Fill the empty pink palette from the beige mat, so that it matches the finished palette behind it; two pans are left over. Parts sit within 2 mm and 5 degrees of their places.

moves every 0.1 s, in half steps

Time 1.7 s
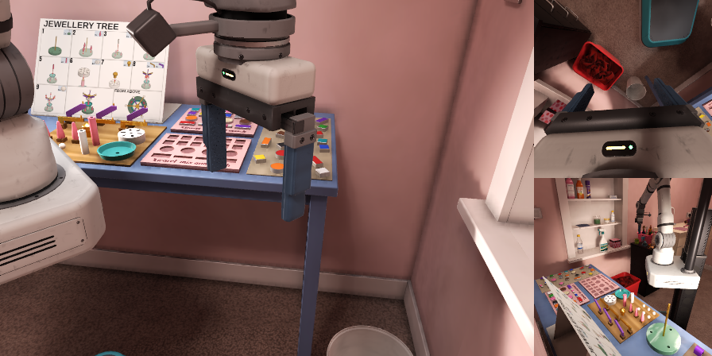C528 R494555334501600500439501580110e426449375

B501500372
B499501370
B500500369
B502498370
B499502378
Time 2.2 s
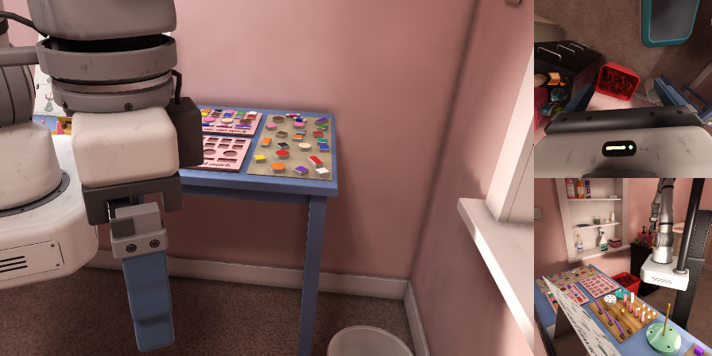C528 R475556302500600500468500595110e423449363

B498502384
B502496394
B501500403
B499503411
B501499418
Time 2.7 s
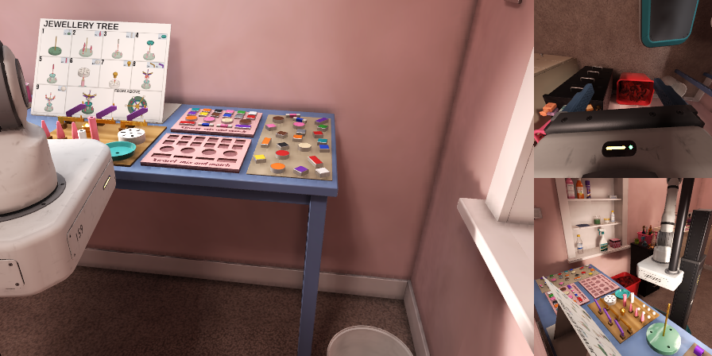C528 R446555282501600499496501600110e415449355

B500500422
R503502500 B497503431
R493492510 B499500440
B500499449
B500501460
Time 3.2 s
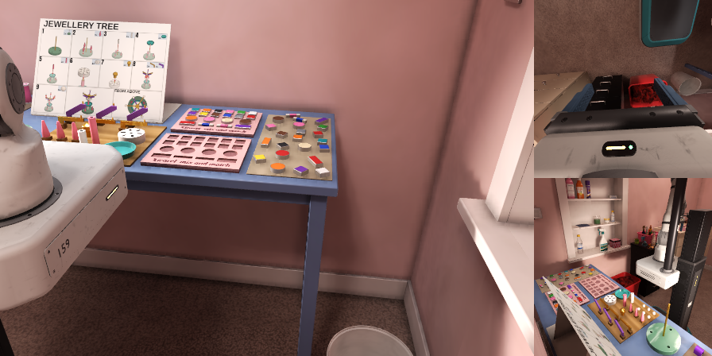C528 R429556271500600500514500599110e410449350

B501501468
R501498501500498500500 B501501477
B504501485
R500498503 B513501491
B525501494
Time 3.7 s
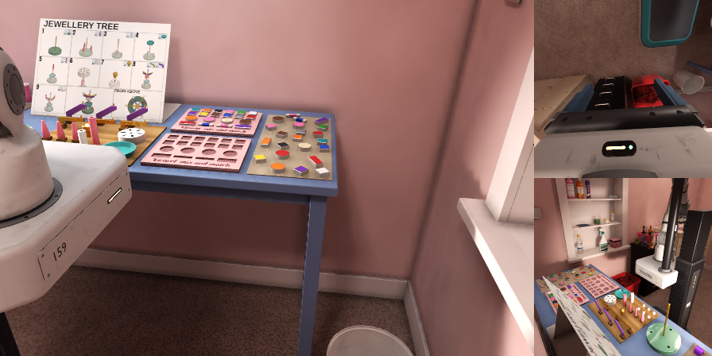C528 R425555270500600499518501598110e411449349

B536501495
B544501495
B548500495
B549500496
B546500496
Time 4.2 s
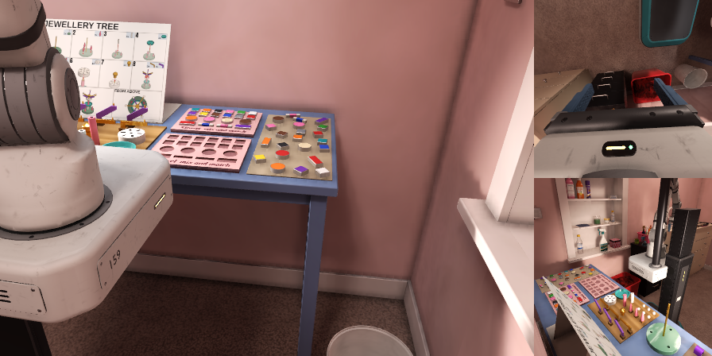C528 R447555266500600500518500598110e432449345

B539500496
B529500497
R497500500 B516500497
B506500499
B501500503
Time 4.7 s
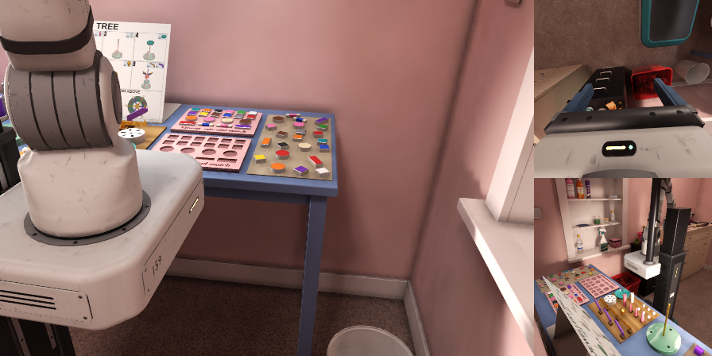C528 R459556264500600500518500598110e444449343

B501500511
B502500522
R501500501 B502500536
R501500501 B502500547
B502500557
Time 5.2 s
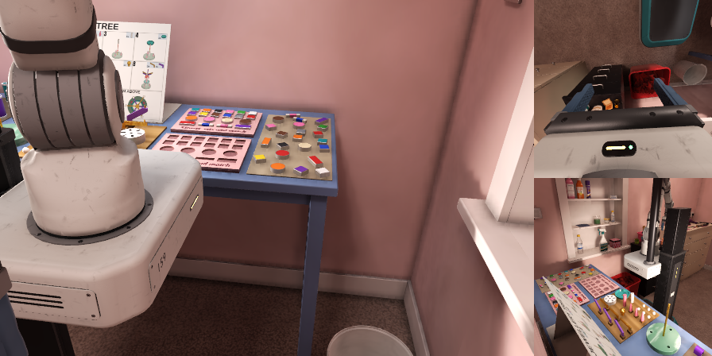C528 R465555266500600500513500599110e446449344

R501500501 B504500565
B504500574
B505500583
R501500499 B504500591
B505501598
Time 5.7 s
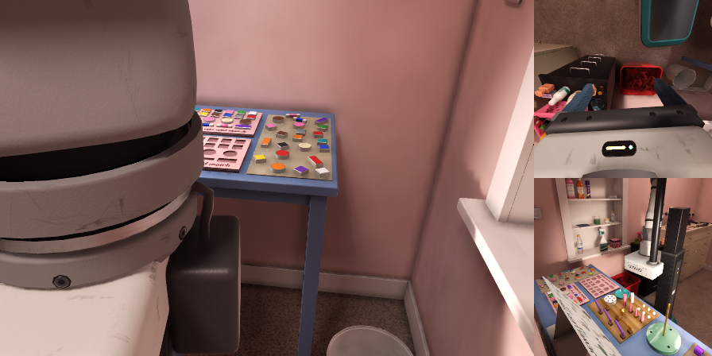C528 R487555275500600500495500600110e454449348

R501500501 B505501604
B506501611
R501500501 B506501618
R501500501500498500500 B507501623
B506501626
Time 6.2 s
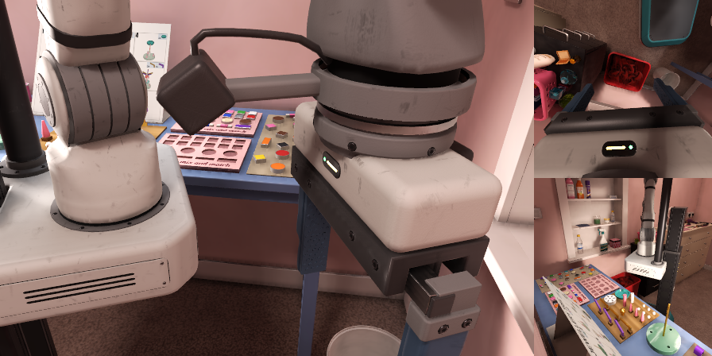C528 R514555296500600500468500595110e463449358

B506500628
R498500496 B507502632
B508502630
B506499626
B506501624
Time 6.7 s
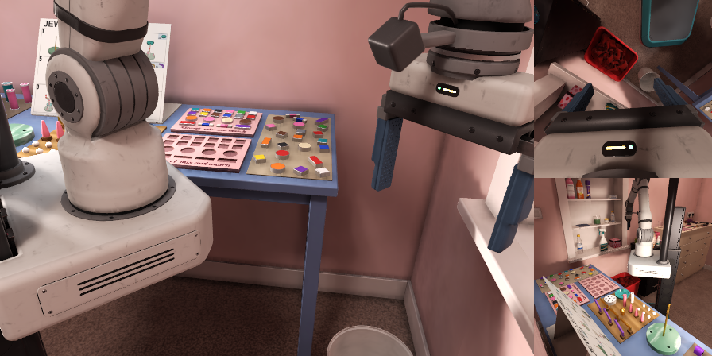C528 R539555329500600500438500579110e470449371

B508504617
B505499611
B505500609
B507505601
R497496516 B505501596
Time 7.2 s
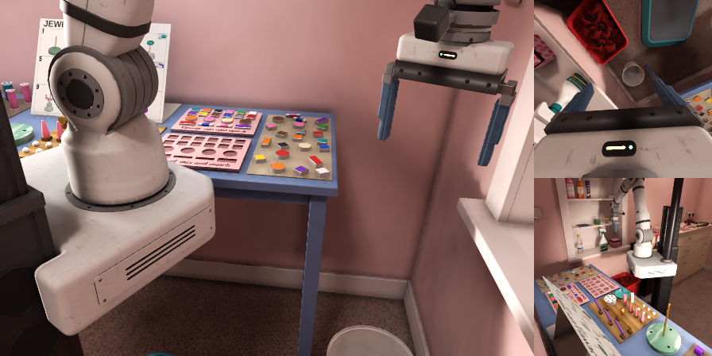C528 R550555369500600499417501556110e473449386

B504501595
B506506584
B504503579
R501500496 B503502574
B504505565
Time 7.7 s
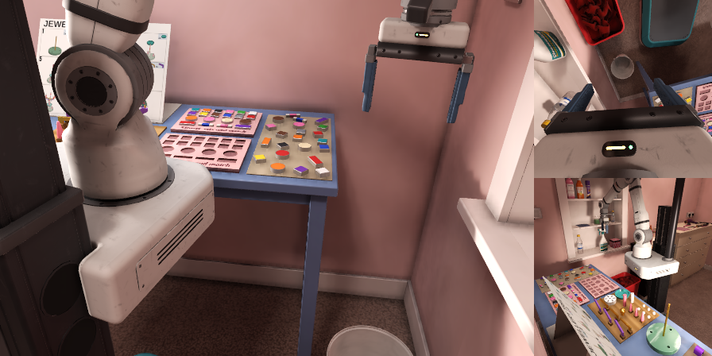C528 R553556397500600500406500535110e472449397

R495498509 B504505558
B501503549
B501504542
R499500501500502500500 B501505534
B500504526
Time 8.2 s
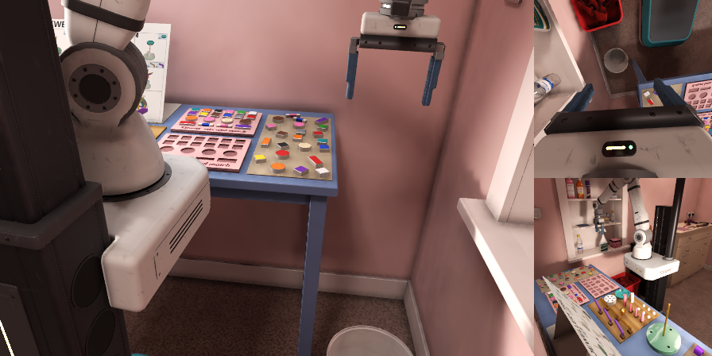C528 R549555414501600500403501523110e471449403

B500504519
hold
hold
R500500497
hold
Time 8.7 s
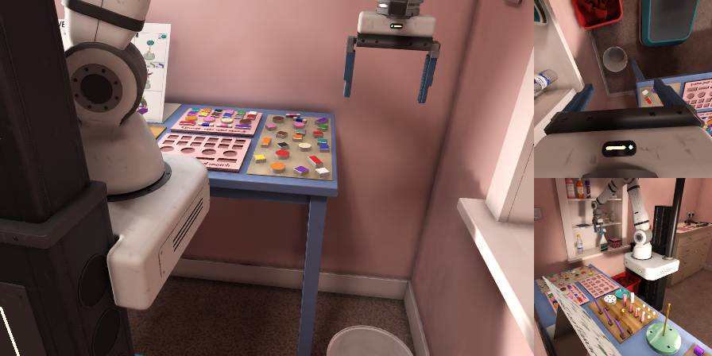C528 R549555416500600500402500521110e470449404

hold
R501500501
hold
hold
hold
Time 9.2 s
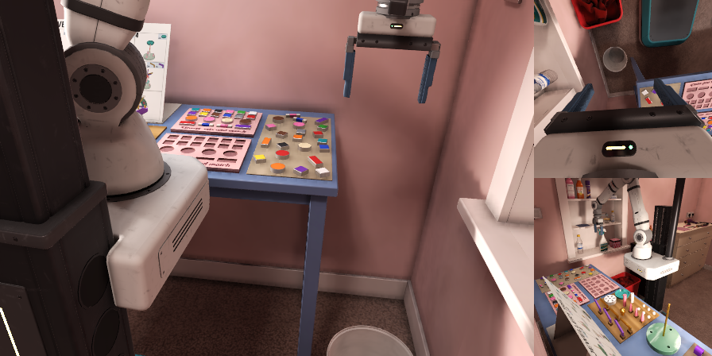C528 R549555416500600500402500521110e470449404

R499500504500504500500 B500500500
R496502513500510500500
R490508529500520500500
R486516546500530500500
R484532560500538500500
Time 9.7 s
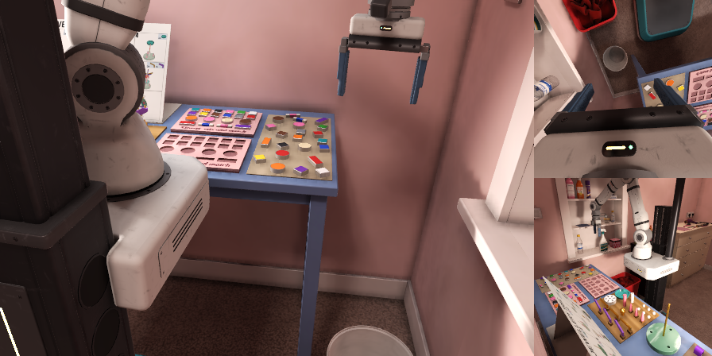C528 R547558423501600500407501536110e470449405

R480548571500540500460
R479562575500540500460
R477572573500540500460
R477580573500540500500
R477586573500540500460
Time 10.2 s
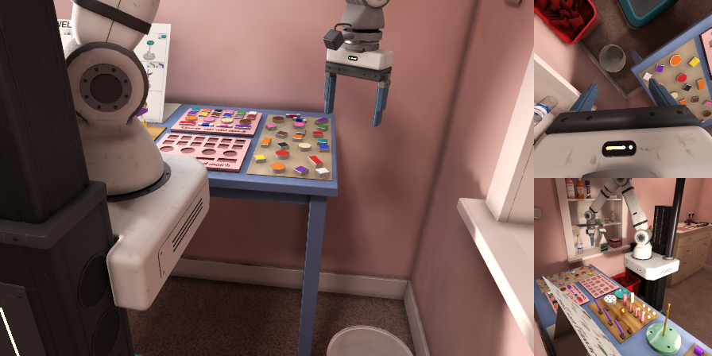C528 R542575441500600499425501566088e477453414

R477588573501540501460
R480586573501540501460
R480582571501540499460
R481576566501538499468
R483568555501536499500
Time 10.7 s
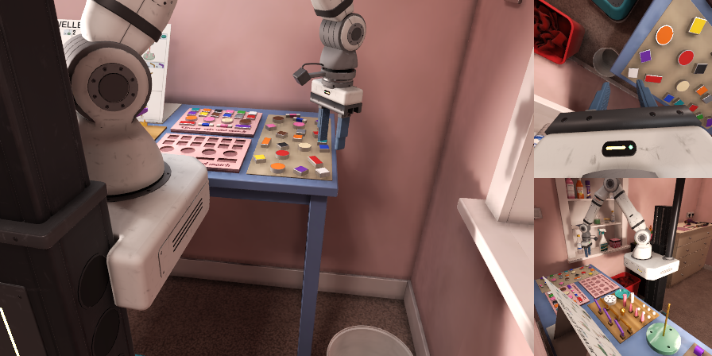C528 R536596459500600500451500587043e488461428

R489556539500532500500
R493540523500522500500
R496526510
R499512501503504500500
R500504500
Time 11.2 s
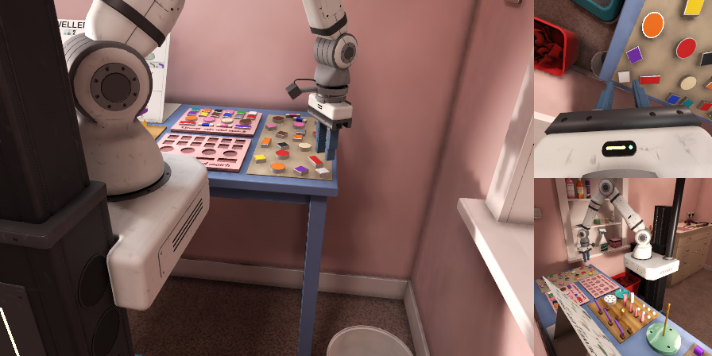C528 R535604463500600500463500593033e493467435

R500500500500500500500
hold
hold
hold
R500508500
R500518500
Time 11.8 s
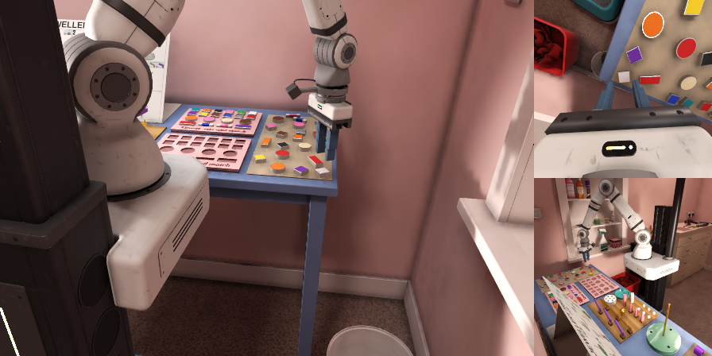C528 R535604463500600500463500593033e493467435

R500526503
R500530503500498500500
R497532503
R499534501
R499528501
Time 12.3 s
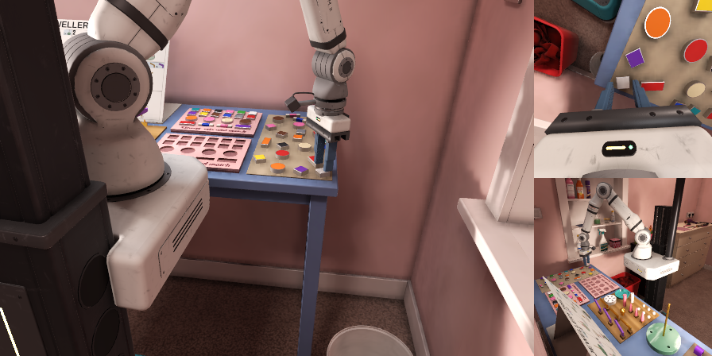C528 R535612464500600500462500592033e497472438

R501518501
R500510500
hold
hold
hold
R500500500500500500487
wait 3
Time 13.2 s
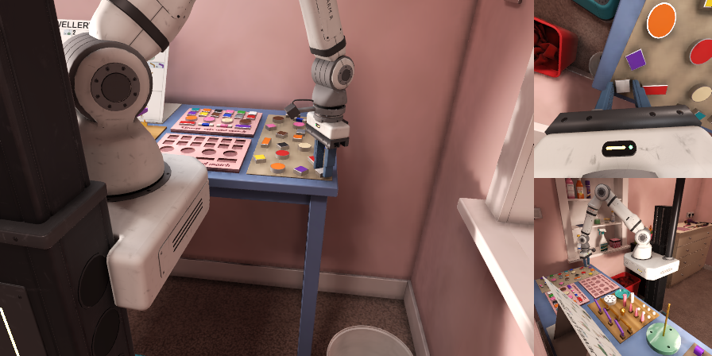C528 R535614464500600500462500592033e499474439

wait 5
R500500500500500500494
hold
hold
R500490500
R499478501
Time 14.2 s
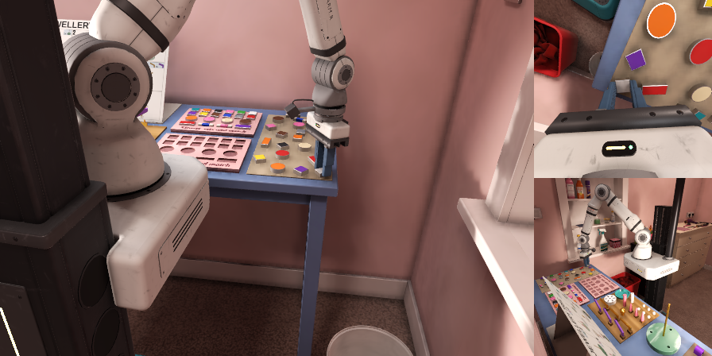C528 R535614464500600500462500592025e499474439

R492466506500504500500
R480460517500508500500
R458462535500514500500
R436470553500518500500
R422484567500520500500
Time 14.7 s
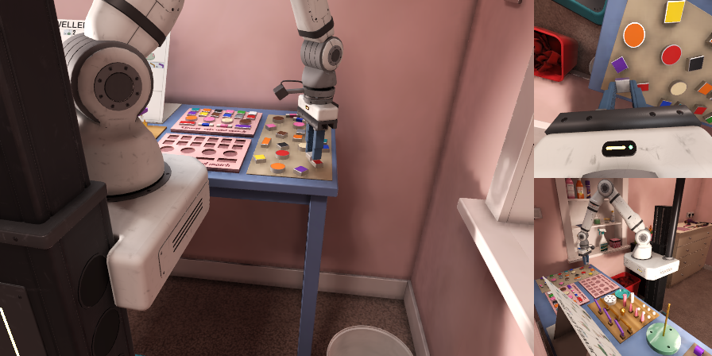C528 R528605470500600500470500595025e490467440

R415494574500520500500
R412500574500520500500
R412500574501522501500
R414500576501522501500
R414500576501522501500
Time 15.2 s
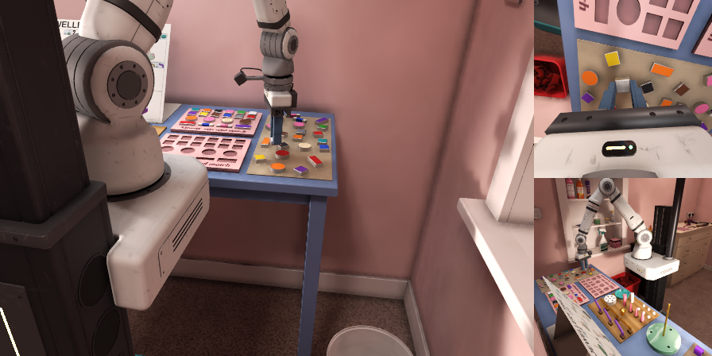C528 R506605489500600500488500599025e477467450

R415502574500520500500
R419502570500520500500
R432506558501520501500
R450510544501522501500
R469512526501520501500
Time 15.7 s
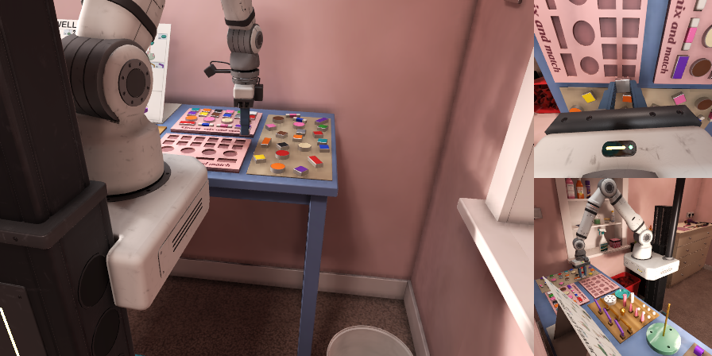C528 R487606504500600500506500600025e467469459

R483512517500516500500
R492510506
R499508501500504500500
hold
hold
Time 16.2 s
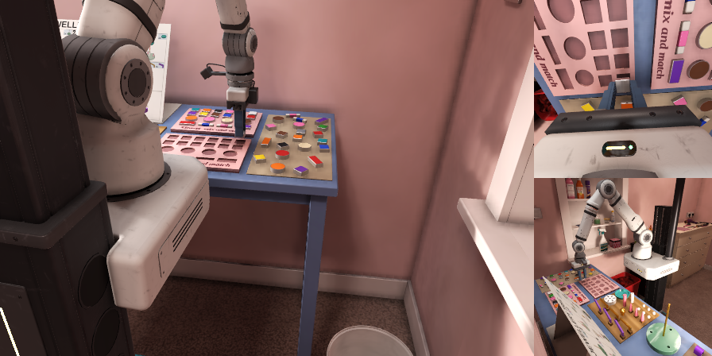C528 R485608506500600500514500599025e466471461

R500500500
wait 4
R500506500
R501512501
R500518503
R501520501
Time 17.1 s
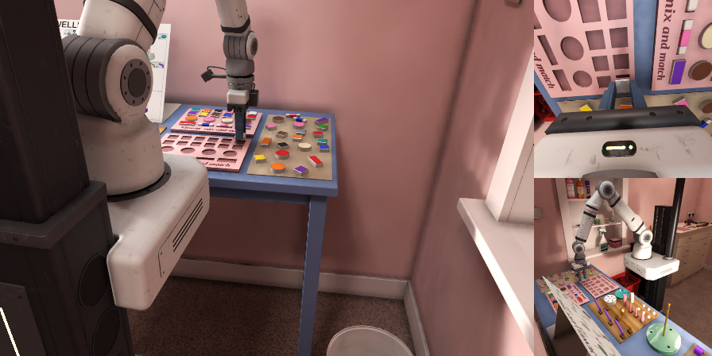C528 R485611507500600500514500599025e467472463

R500516500
R500512500
R500506500
R500508500
R500508500
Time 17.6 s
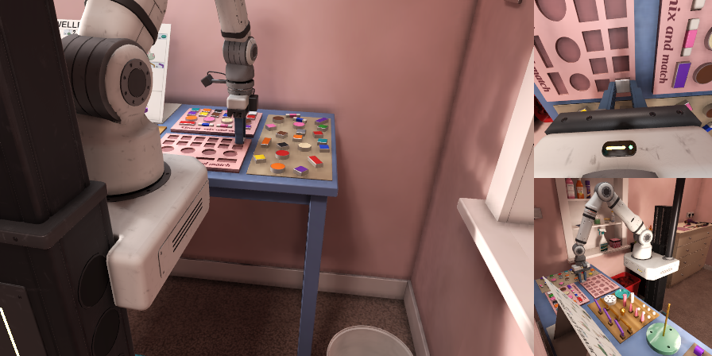C528 R485614507500600500514500599025e467474465

R500508500500500500510
R500506500500500500504
hold
hold
hold
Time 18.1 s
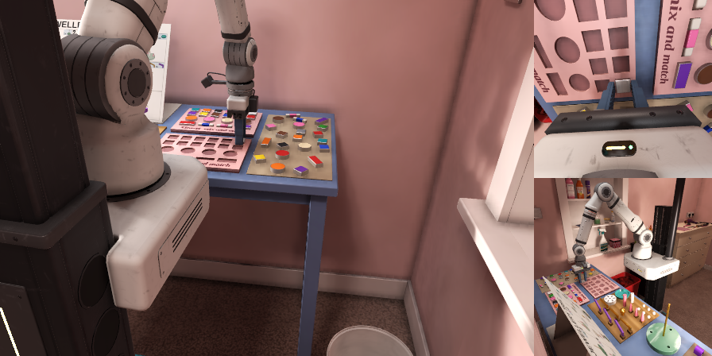C528 R485614507500600500514500599029e468474465

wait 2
R501496501
R503484503
R509468508500494500500
R519456515500486500500
R544460532500476500500
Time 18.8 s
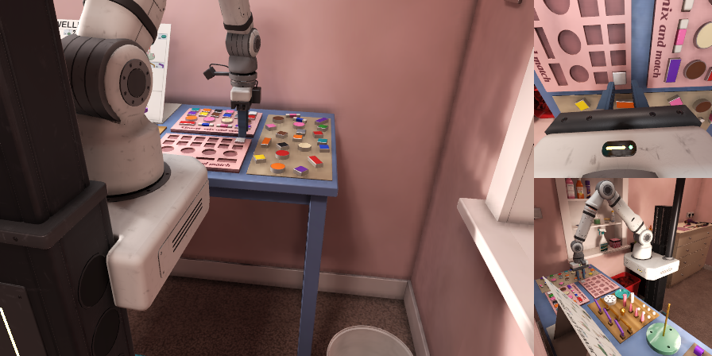C528 R488608509500600500508500600029e467472462

R566470546500470500497
R584484559500466500500
R590494564500464500500
R593500567500462500500
R593502567500462500500
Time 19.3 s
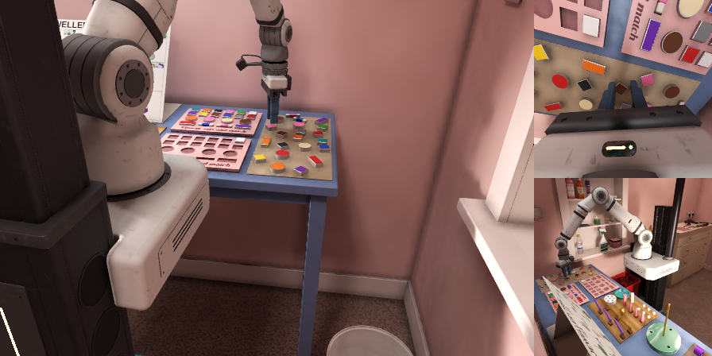C528 R509605524500600500477500597026e476479466

R593502564500462500500
R591500566501464499500
R593500567501464499500
R593502567501464499500
R590508562501464501500
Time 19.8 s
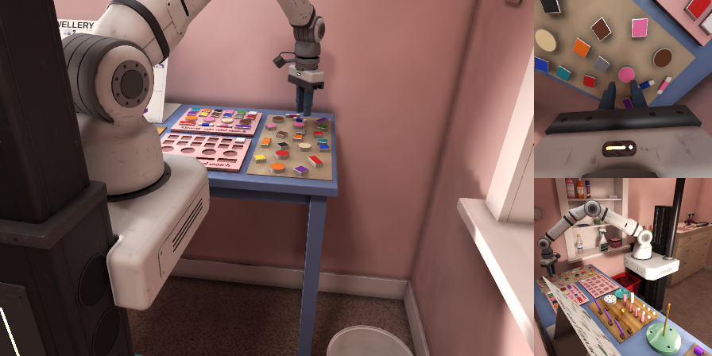C528 R532605540500600499448501585026e487496473

R583510558501464501500
R568512547501466499500
R550512537501470499500
R528510523501480499500
R515508511501490499500
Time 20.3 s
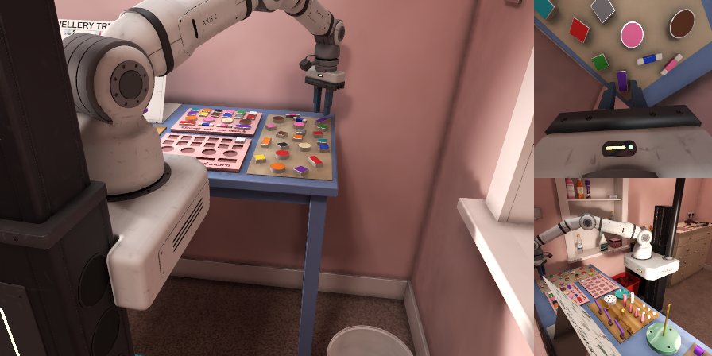C528 R545608550500600500429500570026e495517478

hold
hold
hold
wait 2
R500506500
R501514499
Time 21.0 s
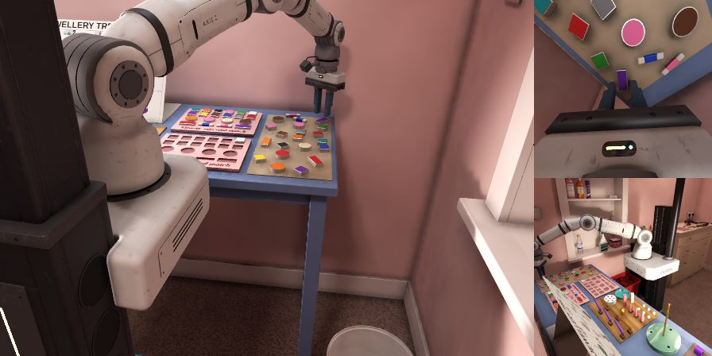C528 R545609550500600500428500570026e495518478

R501522499
R501522499
R500520500500502500500
R500514500
R500510500
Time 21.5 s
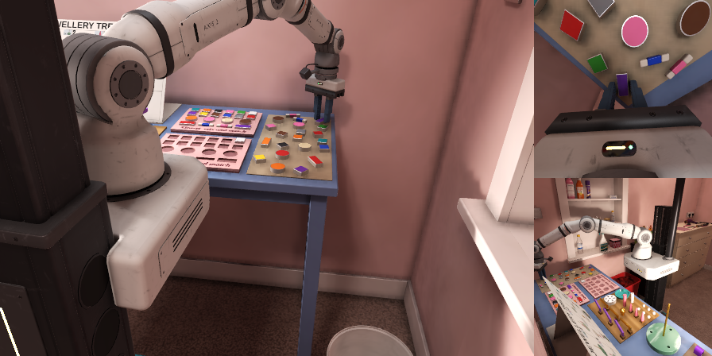C528 R545614550500600500429500570026e496521479

hold
hold
R500500500500500500488
hold
hold
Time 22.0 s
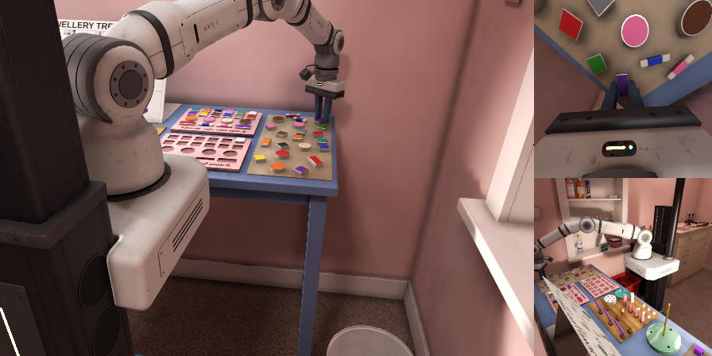C528 R545614550500600500429500571019e496521479

hold
hold
R500500500500500500494
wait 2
R499490499
R498478496
R492464491500504500500
R483460480500508500500
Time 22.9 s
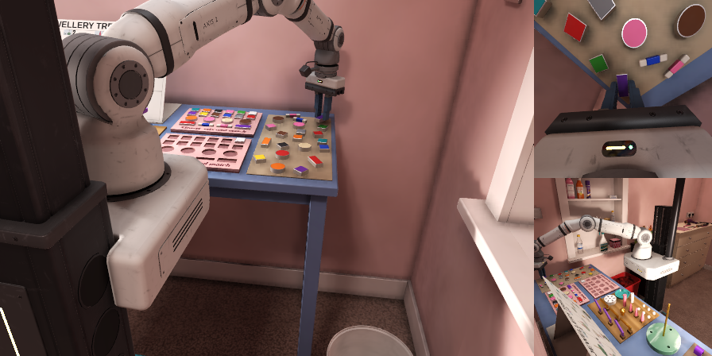C528 R545611549500600500430500571019e495518478

R462462461500516500500
R443470441500522500500
R429480426500526500500
R425492419499526501500
R420498415499526501500
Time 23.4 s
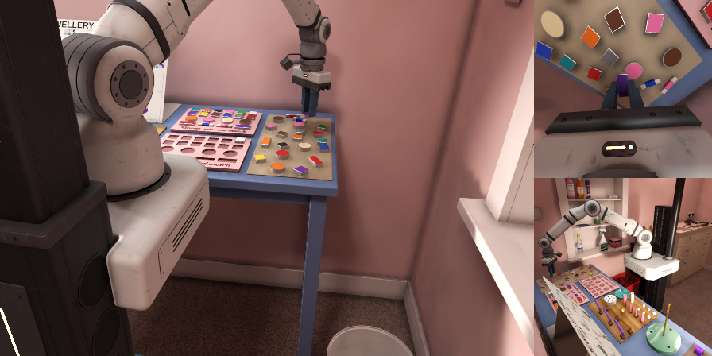C528 R532605535501600500444500583019e488494471

R420500415499526501500
R420498415500526500500
R422500414499526501500
R422500414499526501500
R422500417499526501500
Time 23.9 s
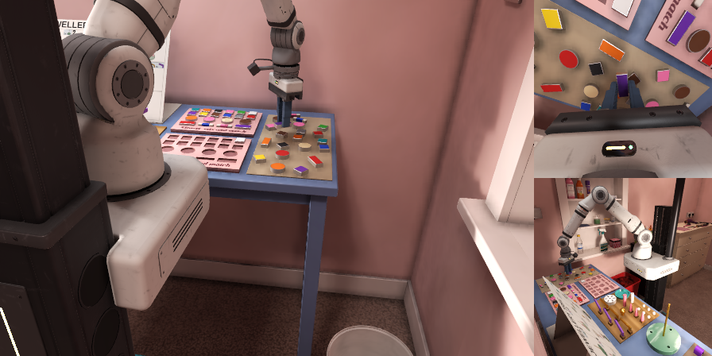C528 R512605514500600500464500593019e479476461

R422498417500526500500
R422498417497528500500
R422498417497528500500
R422500417499526501500
R425500419500526500500
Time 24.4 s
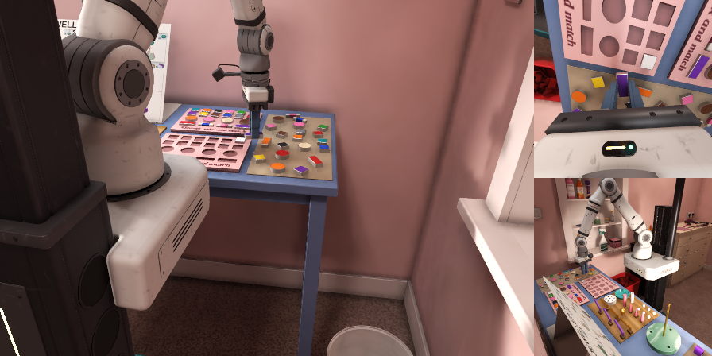C528 R493605493500600500486500599019e470465453

R429502423500526500500
R441506437500526500500
R455510452499526501500
R471512469499522501500
R483512483499518501500
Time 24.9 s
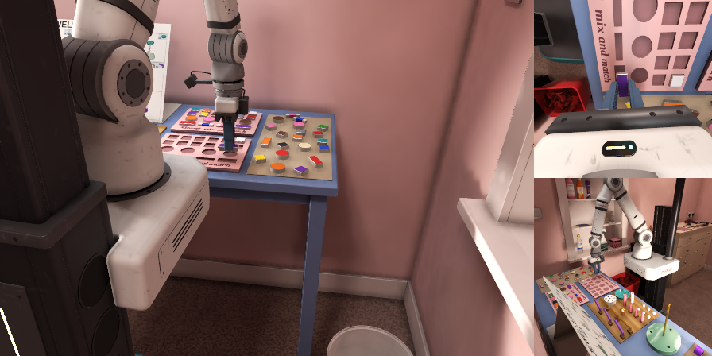C528 R479607478500600500508500600019e465461449

R493510493500512500500
R497508497
hold
hold
hold
hold
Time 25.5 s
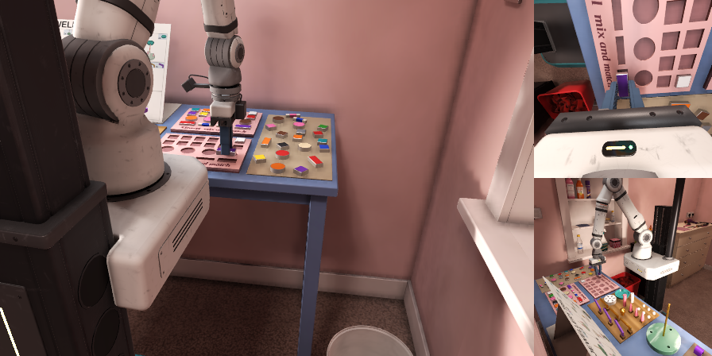C528 R478608477500600500513500599019e465462450

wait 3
R501506501
R503512500
R503516500
R501516499
R500514500
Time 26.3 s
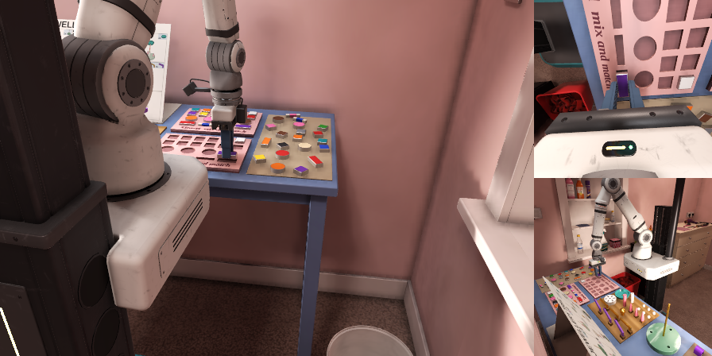C528 R479611478500600500513500599019e466464452

R500512500
R500508500
R499506499
R499506499
R500508500500500500510
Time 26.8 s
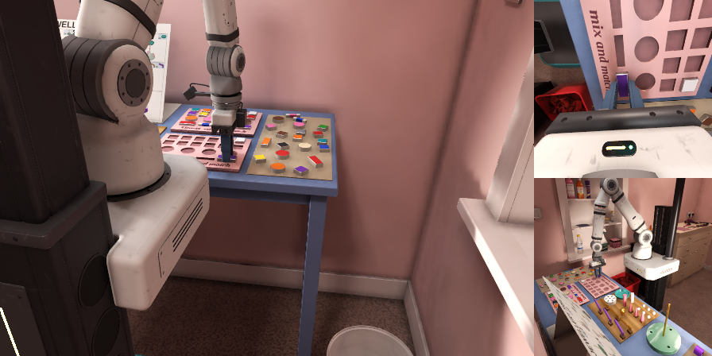C528 R479613477500600500513500599019e467465454

R500504500500500500504
hold
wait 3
R500500500
hold
hold
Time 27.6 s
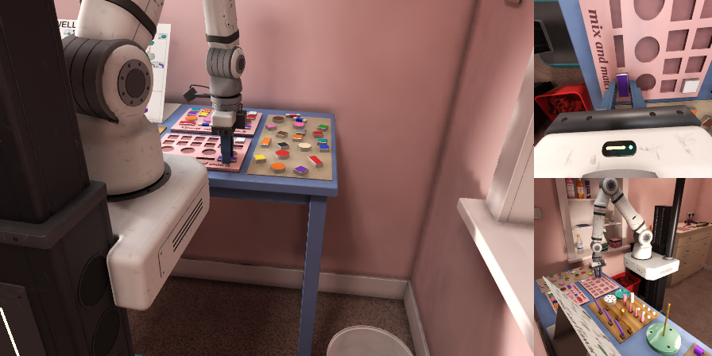C528 R479614478500600500513500599023e467466455

R500490500
R503480500
R512468505
R525462511
R551464524
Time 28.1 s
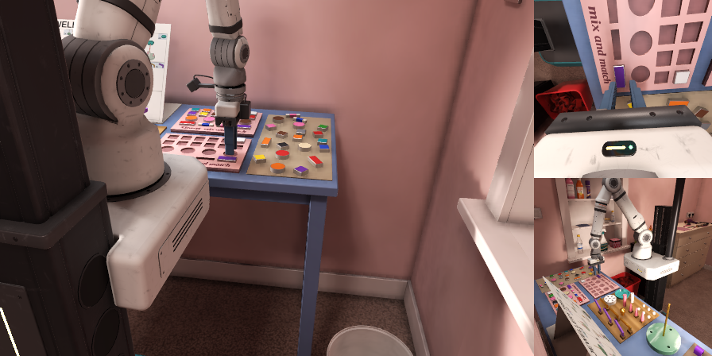C528 R482608479500600500514500599023e466462450

R578472535500500500520
R599484546
R606494549
R608500551
R609504549
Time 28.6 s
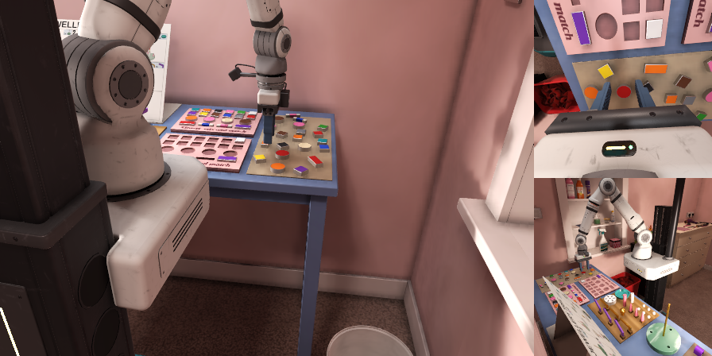C528 R507605491500600500514500599043e476466450

R606508549
R599510546
R580512537
R558512525
R532512515
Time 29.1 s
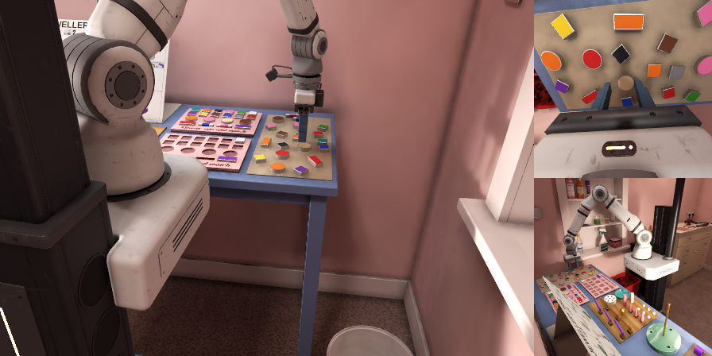C528 R527607500500600500513500599043e488476455

R516508509
hold
hold
hold
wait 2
R501506499
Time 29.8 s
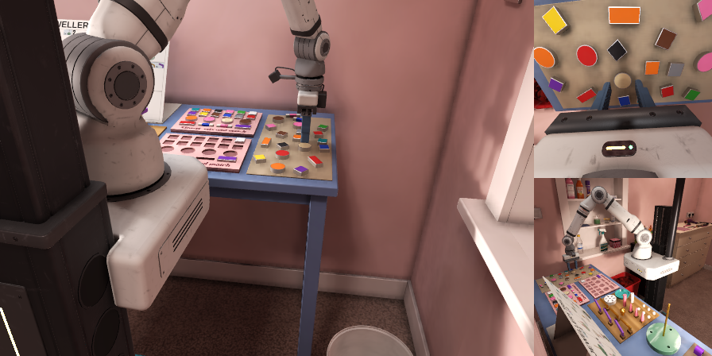C528 R528608501500600500514500599043e489478456

R501514499
R501520499
R500522500
R500520500
R500516500
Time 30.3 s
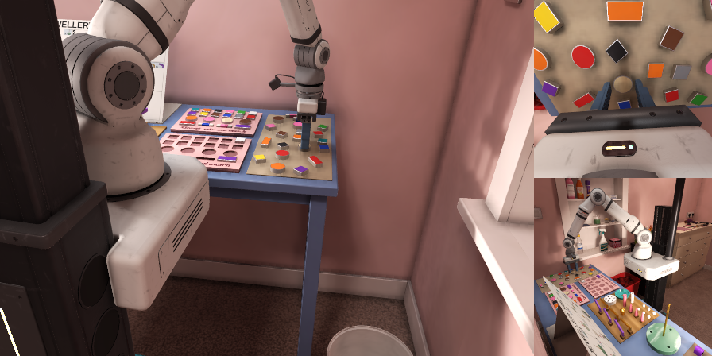C528 R528613500500600500514500599043e491481457

R500510500
hold
hold
R500500500500502500487
hold
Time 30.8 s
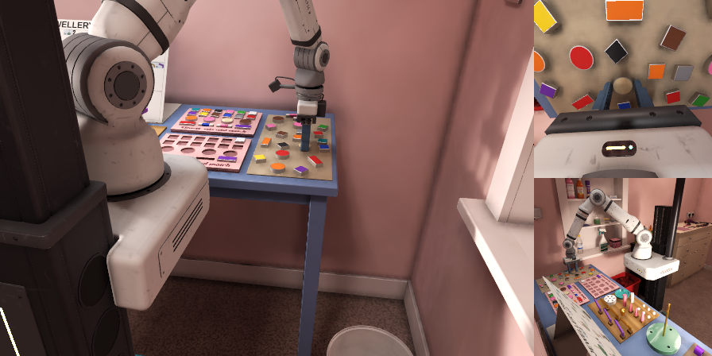C528 R528614500500600500514500599036e491481458

hold
hold
hold
R499500499500500500494
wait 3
R500490500
R499480499
R490466499
